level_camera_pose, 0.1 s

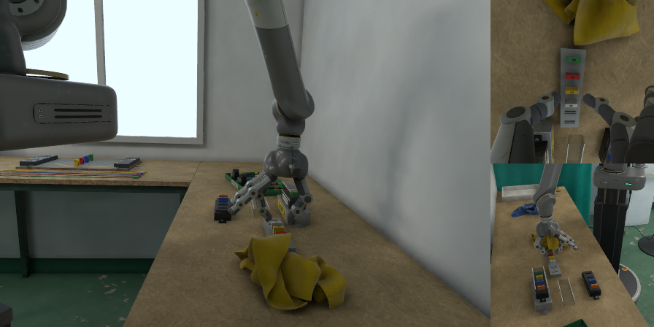R 100 265 784, -6 100 0, -100 -6 -7, 40, tips 0 -33 176, 30 125 157, 0 30 178, -30 124 157. Base. Camera 338, 1 17 99, 100 -3 0
R525566446494600500400494493040t500500500i500500500m500500500r500500500 B500500500

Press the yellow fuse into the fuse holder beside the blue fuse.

R525570446495600499400495493040i500499501r500500501
